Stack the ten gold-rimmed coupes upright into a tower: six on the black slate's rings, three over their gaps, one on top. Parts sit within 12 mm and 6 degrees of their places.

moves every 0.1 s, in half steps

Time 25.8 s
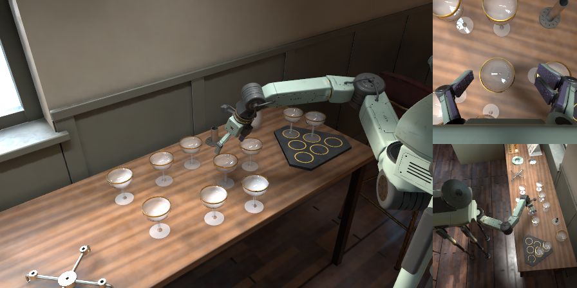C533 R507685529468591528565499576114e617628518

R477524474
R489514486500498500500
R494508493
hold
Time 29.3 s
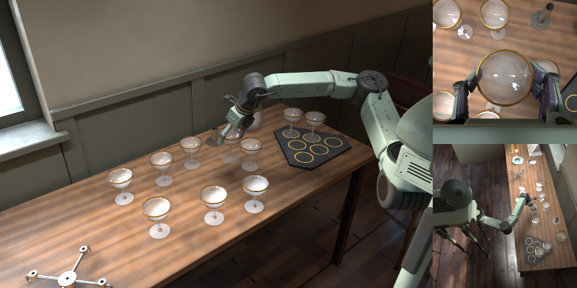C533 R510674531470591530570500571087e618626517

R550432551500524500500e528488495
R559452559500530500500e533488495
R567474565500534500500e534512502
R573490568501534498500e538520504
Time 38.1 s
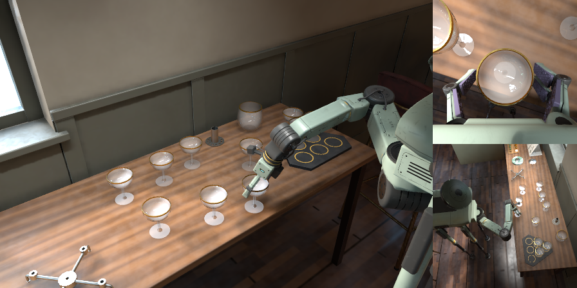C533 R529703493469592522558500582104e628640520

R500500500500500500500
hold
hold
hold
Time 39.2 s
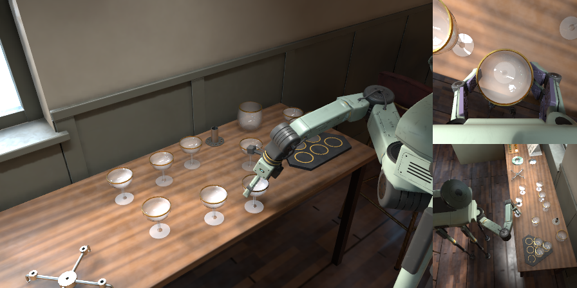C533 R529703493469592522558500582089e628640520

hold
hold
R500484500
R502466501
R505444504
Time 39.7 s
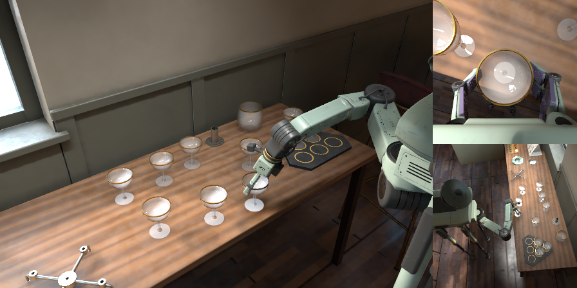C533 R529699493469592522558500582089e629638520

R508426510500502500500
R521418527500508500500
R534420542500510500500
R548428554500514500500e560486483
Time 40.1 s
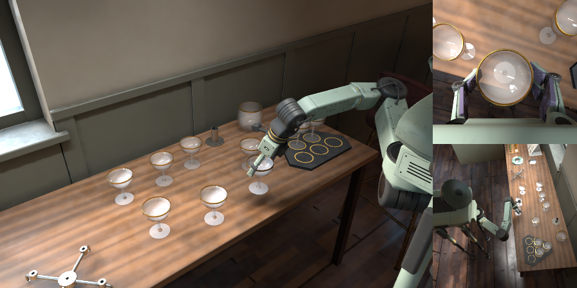C533 R534682498470592524561500579089e636631517

R554436561500516500500
R559448568500518500500
R564458573500518500500
R569472577500520500500
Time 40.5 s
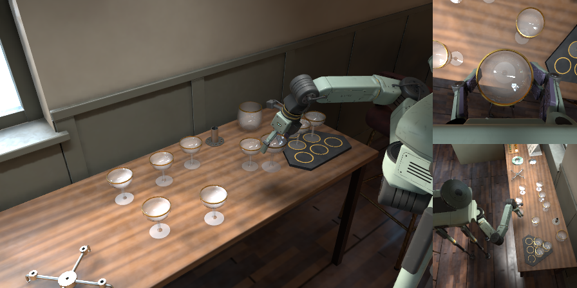C533 R545672510472592527570500572089e651631512

R570486578500520500500
R570502578501520498500
R572510578501518498500
R573516577501518498500
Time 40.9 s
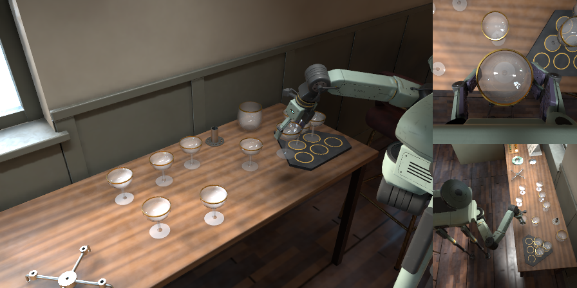C533 R562670530477593530580500560089e664634507

R572520574500516500500
R571522576502516501500
R573524577502516501500
R571522576501514498500e530528483
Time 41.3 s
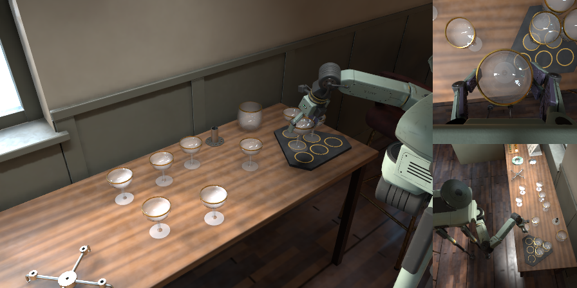C533 R576674544480592533586500551089e674640501

R569522575501512498500
R569522575500510500500
R569522575502510501500
R567522570503508499500
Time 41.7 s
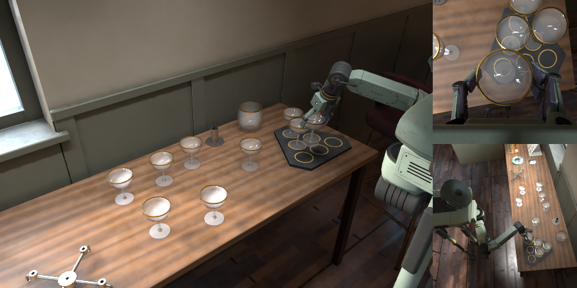C533 R593680563483593534590501543089e679645498

R561520565501506498500
R550516555500504500500
R539510544502504501500
R527506528
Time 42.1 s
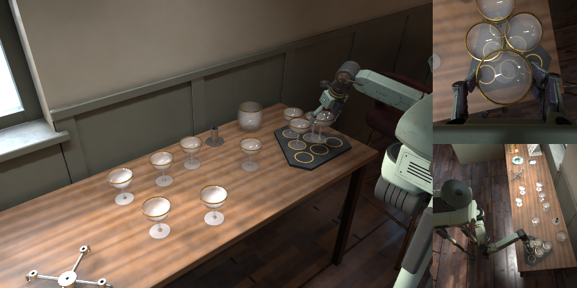C533 R604684575485593535592500540089e681648497

R516504518
R506502507
hold
R500498500500502500500
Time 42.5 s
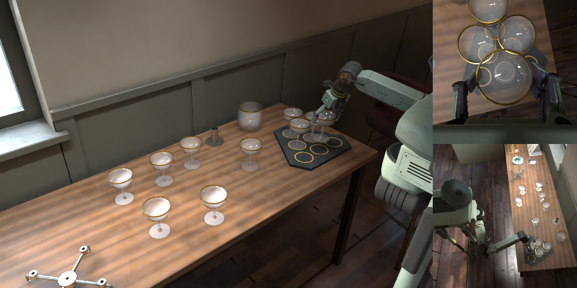C533 R606684577485592535592500539089e681649497

hold
hold
R500514500
R501528498
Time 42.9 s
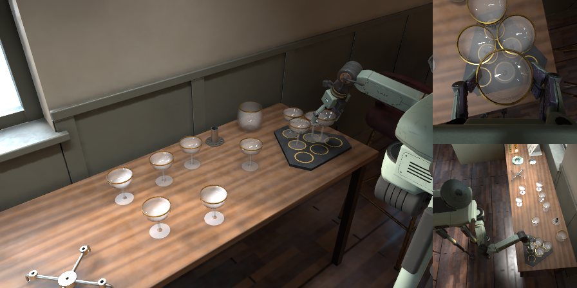C533 R606685577485592535592500538089e681649497

R501542498
R500550500
R500548500
R500538500
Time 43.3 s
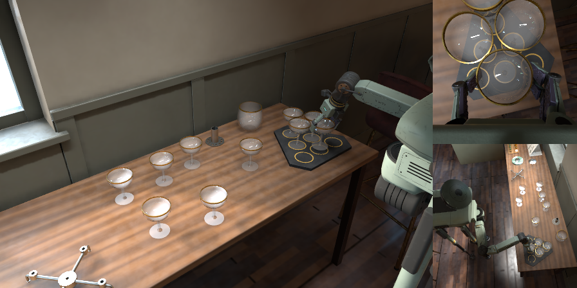C533 R606694577485592535592500539089e682654496

R500524500
R500514500
R501506498
R501502498
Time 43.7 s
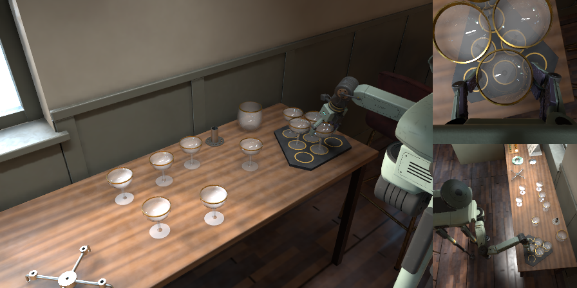C533 R606699577485592536592500539089e682656496

hold
hold
R500502500498500499514
hold
R500502500500500500500
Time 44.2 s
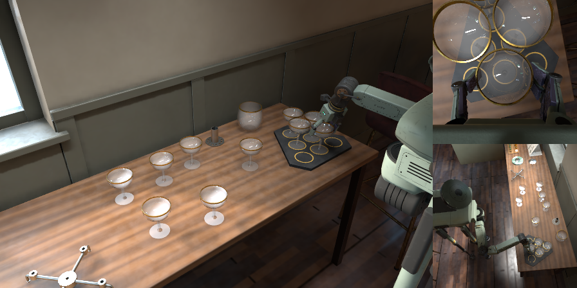C533 R606699577485593535592500539090e682656496

hold
hold
hold
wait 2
R500486500
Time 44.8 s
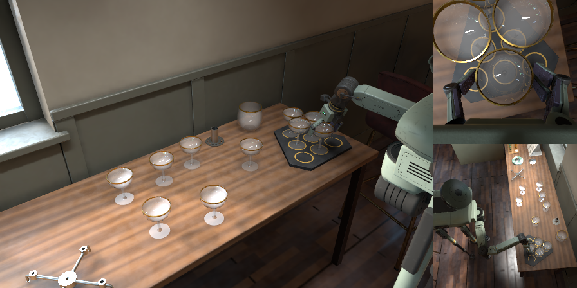C533 R606699577485592535592500539103e682656496

R500470500
R498450499
R495436498500500500511
R485432493
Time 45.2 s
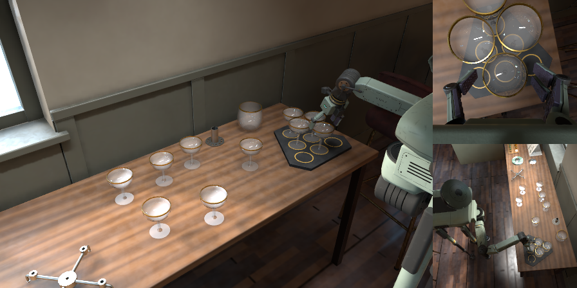C533 R606690577485592535592500538103e681651496

R473436488
R453448477
R435464469502500501500
R419480461502498501500
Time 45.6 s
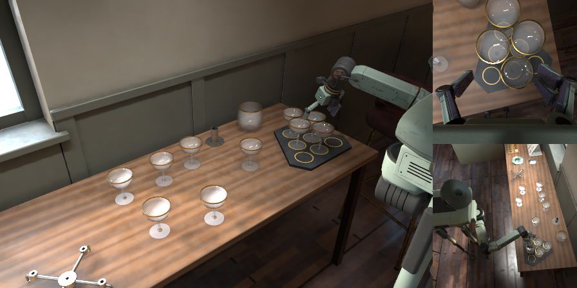C533 R598679573485592536592500538114e677644499

R413492459e463492529
R411506458502498501500
R411516458
R423526461502496501500
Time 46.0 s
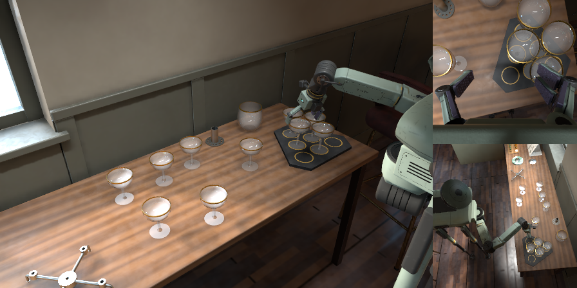C533 R577679563485592537592499539114e668642506

R432530465
R448530474
R458526481499498502500
R473518488
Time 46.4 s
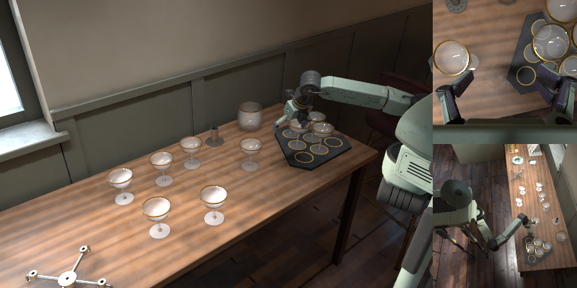C533 R565685557484591537591500541114e661643510

R484510491
R492504494
R496502498500498500500
hold
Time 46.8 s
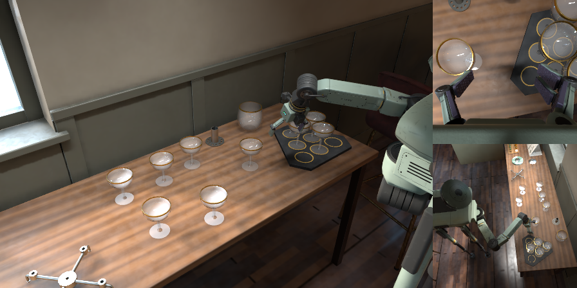C533 R563686556483591537591500542114e660643511

hold
B500501500
B503505500
B508513500
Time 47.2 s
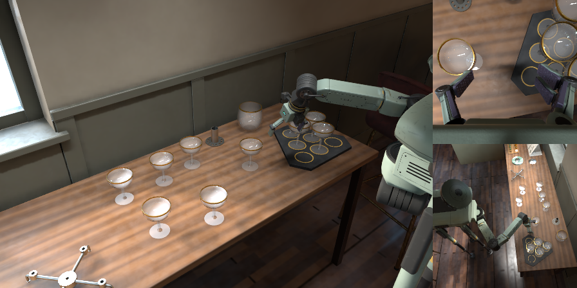C533 R562686556483591537591500542114e659644511

B514522500
B519530500
B521534500
B523536500
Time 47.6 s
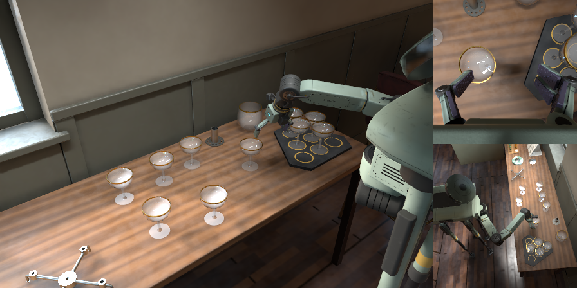C533 R546686554483591537591500542114e646644510

R500500500 B522534500
B519530501
B515525501
B511517500
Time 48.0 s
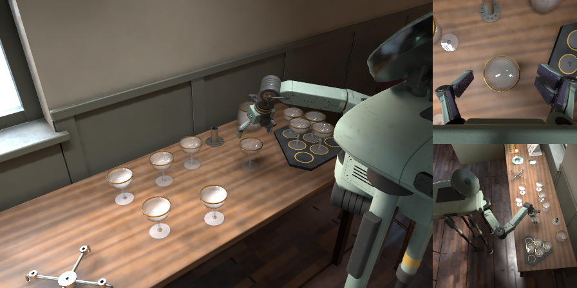C533 R531686553483591537591500542114e629644509

B505507500
hold
hold
hold
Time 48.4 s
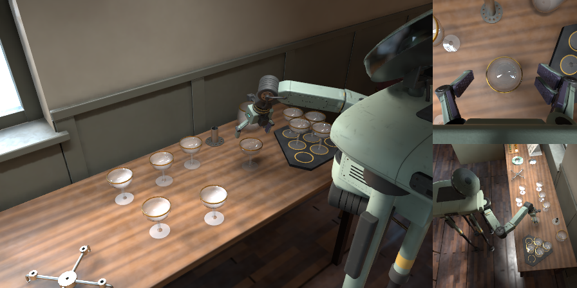C533 R530686553483591537591500542114e627644508

hold
hold
hold
R500512500
R500528500
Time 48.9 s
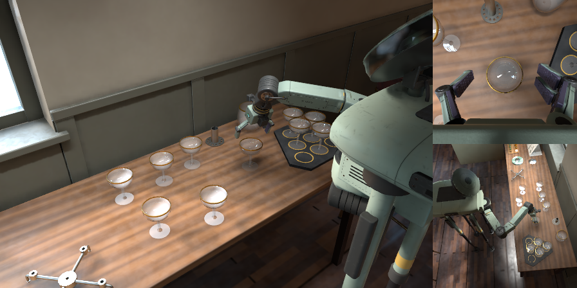C533 R530687553483591537591500542114e627644508

R500544500
R500552500
R501552498
R501544498500500500490
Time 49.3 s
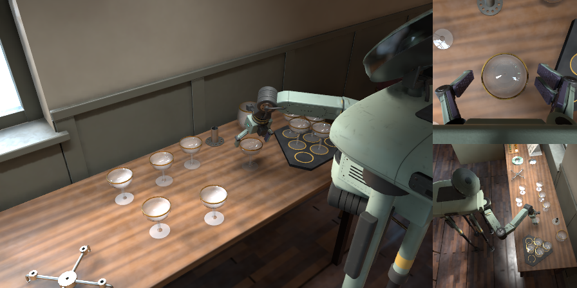C533 R530696553483591537591500542114e628649509

R500530500
R498520499
R500510500
R500504500
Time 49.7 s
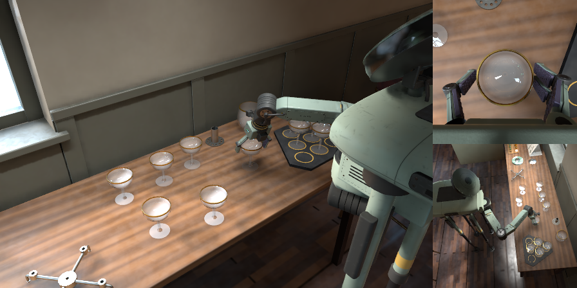C533 R530703553483591537591500542104e628651509

R500500500
R500500500500500500480
hold
hold
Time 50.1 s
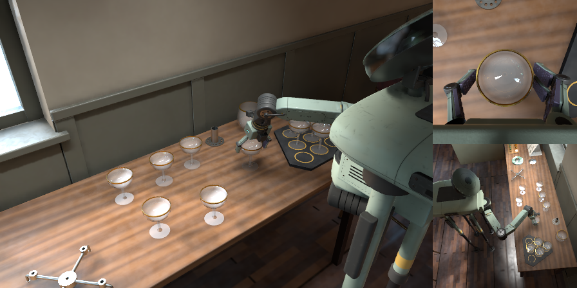C533 R530703553483591537591500542103e628651509

hold
hold
hold
hold
R500500500500500500495
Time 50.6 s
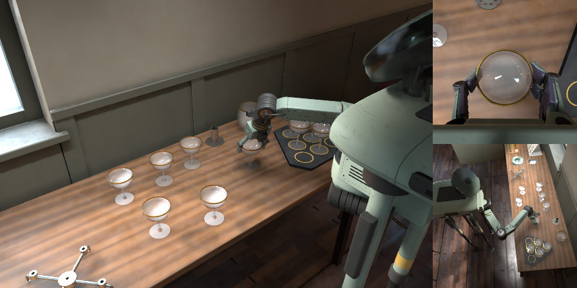C533 R530703553483591537591500542087e628651509

hold
hold
hold
hold
R500484500
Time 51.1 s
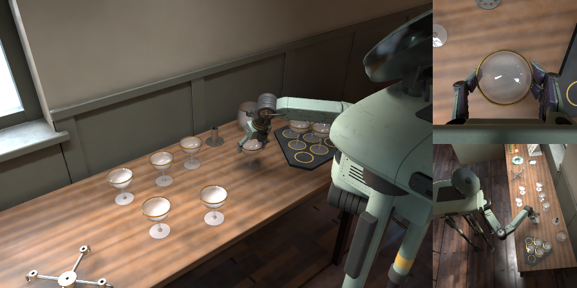C533 R530702553483591537591500542087e628651509

R500468500
R504446502500502500500
R512430503500506500500
R529422509500512500500
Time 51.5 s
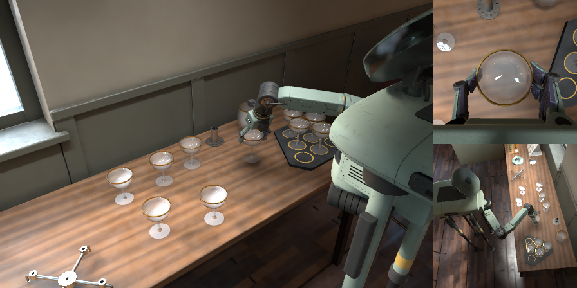C533 R532690553484591537592500539087e628646508

R548428515500520500500
R566444519500528500500
R579462520500534500500
R583484520500534500500
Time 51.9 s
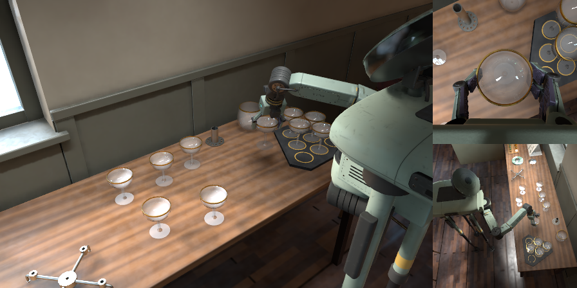C533 R547679557492591540598500519087e634639503

R584498518500534500500
R587506517501536498500
R586510515501538498500
R585512512500536500500
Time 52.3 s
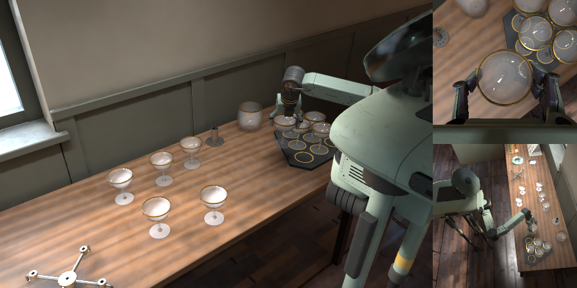C533 R565681561503591541600500492087e643638497

R584512509500534500500
R578512507500534500500
R573512504498530499500e522508479
R558510502499524497500
